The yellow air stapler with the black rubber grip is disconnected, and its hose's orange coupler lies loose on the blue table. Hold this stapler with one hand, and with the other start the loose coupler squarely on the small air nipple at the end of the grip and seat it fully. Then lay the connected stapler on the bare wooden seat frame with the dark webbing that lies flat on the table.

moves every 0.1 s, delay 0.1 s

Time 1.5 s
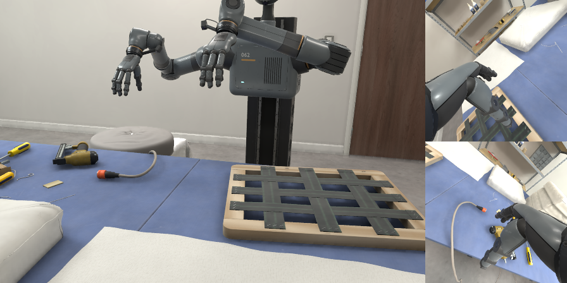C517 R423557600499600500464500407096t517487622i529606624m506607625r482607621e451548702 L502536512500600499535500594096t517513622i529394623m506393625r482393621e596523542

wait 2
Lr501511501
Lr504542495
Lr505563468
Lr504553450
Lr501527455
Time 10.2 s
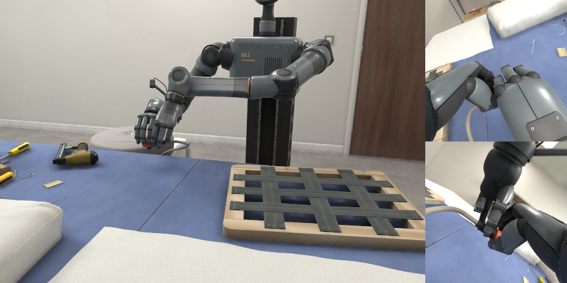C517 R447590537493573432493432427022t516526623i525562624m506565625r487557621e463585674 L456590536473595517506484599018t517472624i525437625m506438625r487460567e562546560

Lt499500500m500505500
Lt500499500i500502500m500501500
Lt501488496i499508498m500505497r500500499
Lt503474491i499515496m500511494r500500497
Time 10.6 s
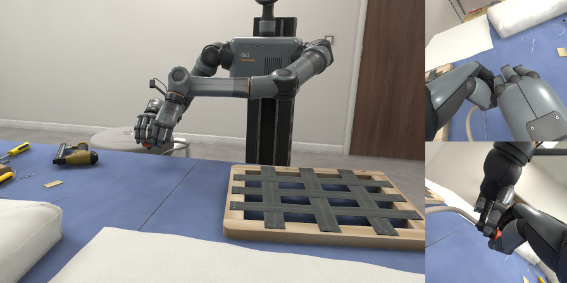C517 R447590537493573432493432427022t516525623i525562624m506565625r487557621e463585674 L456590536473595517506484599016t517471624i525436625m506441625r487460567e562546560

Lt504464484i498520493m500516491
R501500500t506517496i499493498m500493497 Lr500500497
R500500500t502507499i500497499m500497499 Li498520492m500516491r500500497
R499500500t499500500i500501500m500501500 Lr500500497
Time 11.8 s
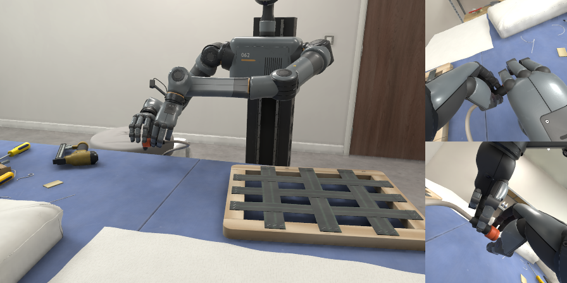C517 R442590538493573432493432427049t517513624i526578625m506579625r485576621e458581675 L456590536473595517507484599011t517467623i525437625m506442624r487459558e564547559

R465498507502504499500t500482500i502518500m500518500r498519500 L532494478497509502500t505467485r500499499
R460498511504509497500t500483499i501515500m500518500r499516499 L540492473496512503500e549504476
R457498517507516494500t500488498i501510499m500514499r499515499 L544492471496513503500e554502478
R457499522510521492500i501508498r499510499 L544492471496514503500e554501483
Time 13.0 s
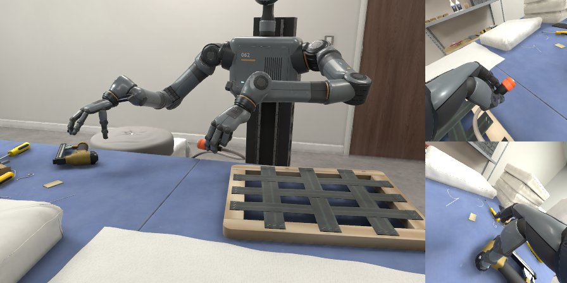C517 R386590566482596479417474450096t517487622i529606623m506607624r482607621e451576665 L508584501469594516557505582011t520468623i525436625m506444625r486457556e623546547

R460510523510521493500 L544507469495513503500t499467485i498522492
R467520519507515495500 L543508470495513503500
R476526514504508498500 L543510470495513503500
R485527509502503500500 L543512470496513503500
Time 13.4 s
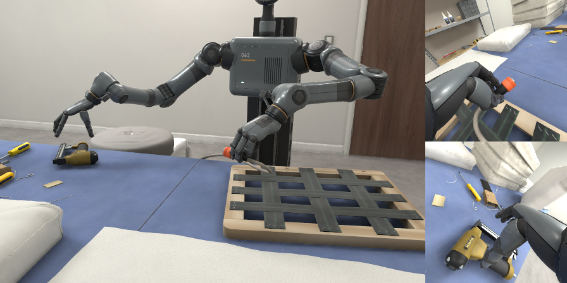C517 R370596576489599496405489472096t517487622i529606623m506607624r482607621e448573658 L526588488468593516571513569011t519468623i525436625m506443625r486457556e634543549

R493519505 L543513470496513502500
L543514470495513502500
L543514470495513503500
R501500500 L543515470495513503500
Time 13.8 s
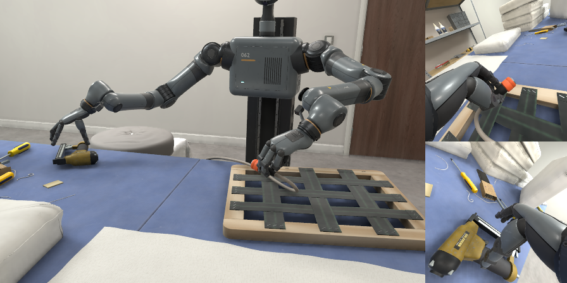C517 R367602578489599497404489473096t517487622i529606623m506607624r482607621e448574658 L544593476467593516582520554011t519467623i525436625m506443625r486457556e634546550

L537513474496512502500
R500500500 L529510480497510502500t499468485i498522491m500515490
L516506489497506501500
hold
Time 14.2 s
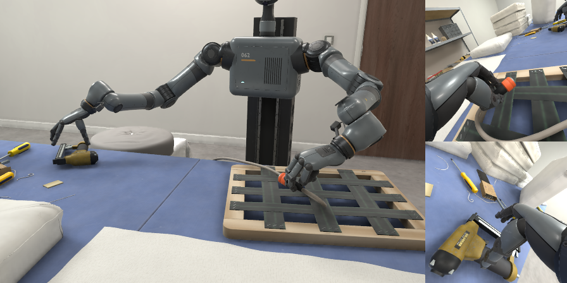C517 R367603578489599497404489473096t517487622i529606623m506607624r482607621e448574659 L558598466465592517588526540011t519467623i525436625m506443625r486457556e624548547

L502500499
hold
hold
Lt498468485m500514491
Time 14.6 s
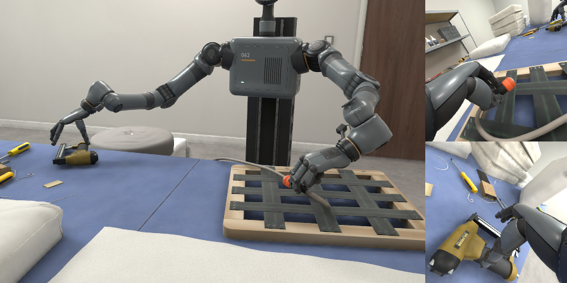C517 R367602578489599497404489473096t517487622i529606623m506607624r482607621e448574659 L559598466465592517588526539011t519467623i525436625m506443624r486457556e624548547

hold
R500499499
hold
hold
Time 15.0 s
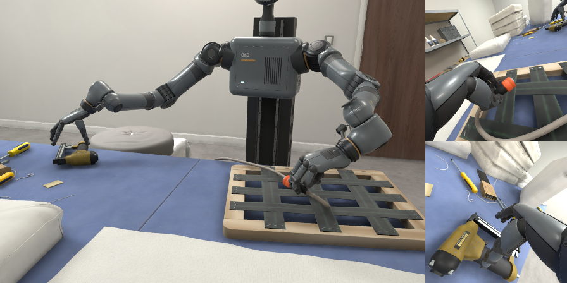C517 R367602578489599497404489473096t517487622i529606623m506607624r482607621e448574658 L559598466466592517588526539011t518467623i525436625m506443625r486457556e624548547

hold
R501500500
Rt500495498i501506497m500504499r500501500 Lt497469486m500515491
Rt500487493i502515491m500511494r499507497
Rt500480487i502518488m500517489r499511493
Rt500482488i502520485m500517488r498519486
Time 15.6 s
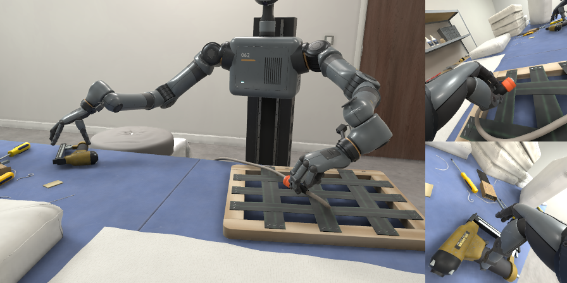C517 R367602578489599497404489473096t517479618i530613620m506613621r482610619e448574658 L559598465466592517588526539011t518467623i525436625m506443625r486457556e624548547

Rt500488490m500511491r498514489
Ri501507493m500509493
Ri500503497m500505495r499507495
hold
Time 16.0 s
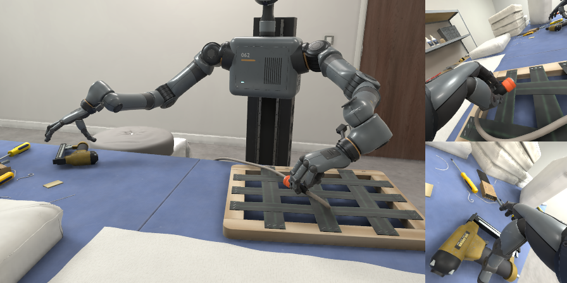C517 R367602578489599497404489473096t516464607i532629607m506629610r480626607e448574658 L559598465466592517588526539011t518467623i525436625m506443625r486457556e624548547

R500502501t500505503i499494505m500495504r500496504
R499509503t500505504m500496504r501494505
R498516505t500504505m500496504r501494505
R498520505t500504505i499494504m500495504r501494504
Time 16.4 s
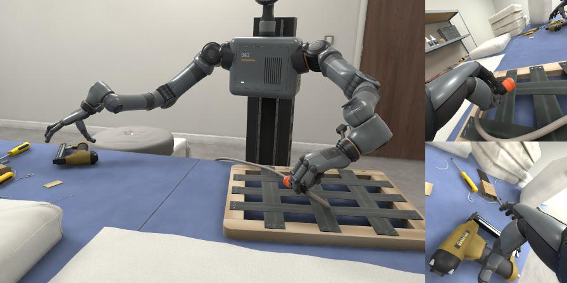C517 R367605579489599497404489473096t517468610i531625611m506627611r480625610e449575659 L559598465466592517588526539011t518467623i525436625m506443625r486457556e624548547

R499521503t500505505i499495504m500495504r501494504
R500518501t500505503i499495504m500495504r501494504
R500514500i499496503m500495504r501495504
R500511500t500502501i499495504m500495504r500496503
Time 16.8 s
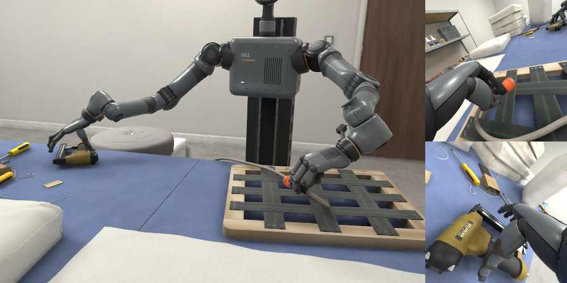C517 R366613580489599497404489473096t517473615i531619616m506621616r481618614e451577659 L559598465466592517588526539011t518467623i525436625m506443625r486457556e624548547

R501508500i499495504m500495504r501495503
R500503499i499494503m500494503r501494503
R499500499t500501500i499492504m500494503r501495503
R498499499t500495497i499493504m500494503r500496503
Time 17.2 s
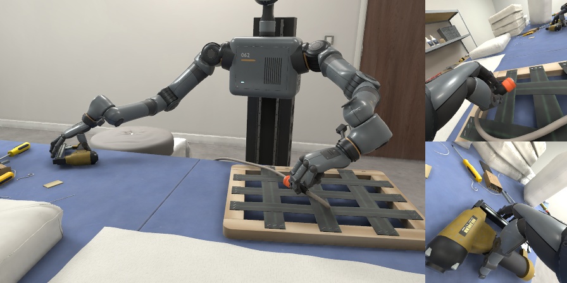C517 R366616580489599497404489473096t517475617i530612620m506615620r481612618e451577659 L559598465466592517588526539011t518467623i525436625m506443625r486457556e624548547

Ri500496503m500495503r500496502
R498500500i500501500m500496503r501495502
Ri500501499m500495502r501494501
R500501500m500495501
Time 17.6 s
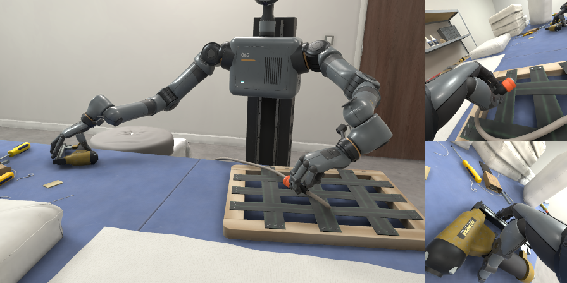C517 R365616580489599497404489473096t517470613i529610622m506609624r482607621e451577658 L559598465466592517588526539011t518467623i525436625m506443625r486457556e624548547

Ri500500499m500494500r500495500
Rm500495500r500495500
Rm500495500r500495500
Ri500501499m500494500r500501500
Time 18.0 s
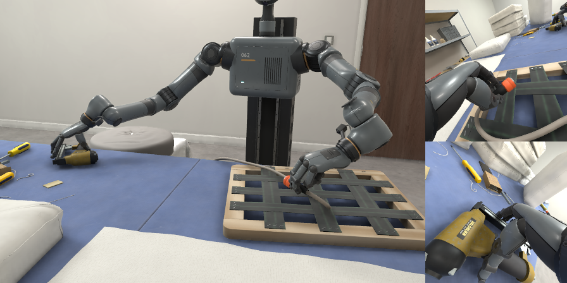C517 R365616579489599497404488473096t517470613i529609622m506601624r483601621e451577658 L559598465466592517588526539011t518467623i525436625m506443625r486457556e624548547

Rr500501500
Rt500509505i499491504m500497501r500498500
Rt499521510i499483505m500493501r500496501 Lt497469486
Rt499533512i498476506m500488501r500494501
Rm500487500r500493501
Ri499479504m500486500
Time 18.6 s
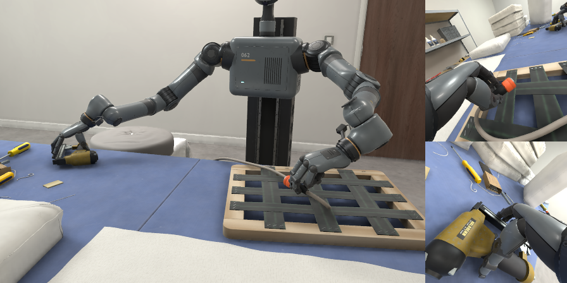C517 R365616579489599497404488473096t517478618i529605624m506600625r483601621e451577658 L559598466466592517588526539011t517467623i525436625m506443625r486457556e624548547

Rr500493501
Ri499480504r500493501
Rt500526508i499482504
hold
hold
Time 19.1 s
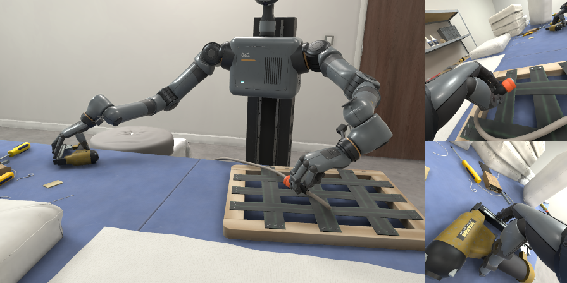C517 R365616580489599496404488473096t516477618i529604624m506599625r483599621e451577658 L559598466466592517588526539011t517467623i525436625m506443625r486457556e624548547

hold
hold
Rt501526509i499482504r500494501
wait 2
R500501499t501523509i499485504m500491500r500496500
Rt500509504i500494502m500496500r500498500
Rt500499499i500501500m500501500r500501500 Lt497470487i498522491m500517490
R501501499t500500499
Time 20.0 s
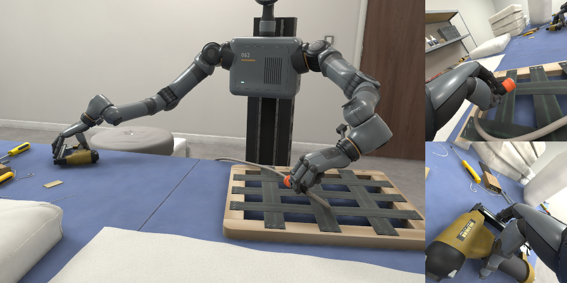C517 R365616580489599496404489473096t515473615i529604624m506599626r483599622e451577658 L559598466466592517588526539011t517467623i525436625m506443625r486457556e624548547

R502501499t500501499i500502499m500502500r500502500
R503501500t501500498i500502499m500502500r500502500e499498503
R504501500t501499498i500504498m500505500r500504500
R504501500t502495495i502517488m500515493r498518492
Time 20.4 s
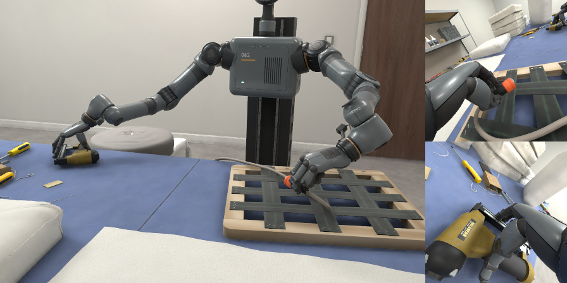C517 R366616580489599497404488473096t515469610i529607623m506603626r482603622e451576659 L559598466466592517588526539011t516467623i525437625m506443625r486457556e624548547

R504501500t502494495i503523482m500523486r498522487
R503500500t502493494i502519484m500517489r498516490
Rt501497498i501509493m500512492r499511492
Ri500501500m500506496
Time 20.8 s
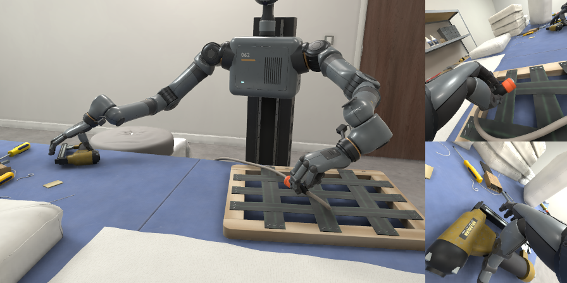C517 R368616580489599497404489473096t517463606i532628607m506623613r480623610e451577660 L559598465466592517588526539011t516467623i525437625m506443625r486457556e624548547

Ri500498503
hold
R500500500i500499501
Rt500501501
R500500501t500503502
